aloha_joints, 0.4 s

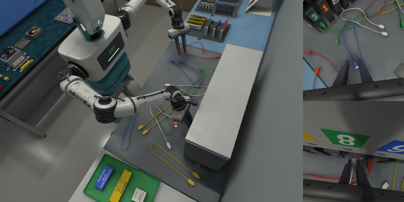R joints 101 16 -117 77 85 -59 65, 620 -89 60, 38 -1 -92, 0 -100 1, 16. L joints 88 93 -88 125 92 -70 -5, 386 353 105, 27 -21 -94, -61 -79 0, 30. Torso joints 320. Base. Camera 713 -481 968, -34 41 -85, 88 46 -13
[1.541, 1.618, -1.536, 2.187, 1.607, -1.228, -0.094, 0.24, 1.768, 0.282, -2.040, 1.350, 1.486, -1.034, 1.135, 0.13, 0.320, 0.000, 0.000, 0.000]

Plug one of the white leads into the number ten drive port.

[1.541, 1.613, -1.537, 2.183, 1.608, -1.229, -0.095, 0.24, 1.765, 0.289, -2.038, 1.354, 1.456, -1.018, 1.148, 0.00, 0.320, 0.000, 0.000, 0.001]
